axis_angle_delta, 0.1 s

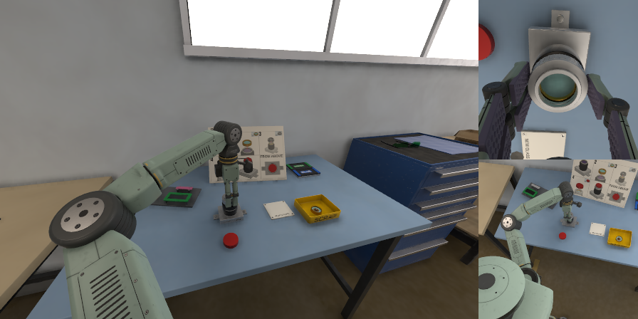R 735 -36 93, 0 0 -100, 99 16 0, 56. Base. Camera 248 -11 475, 90 -11 -42, -13 -99 0

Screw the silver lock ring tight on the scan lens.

position: 0.0 -0.1 0.0; rotation: 0.00 0.00 -1.00 28.5; gripper: 5.0
base: 0.0 0.0 0.0
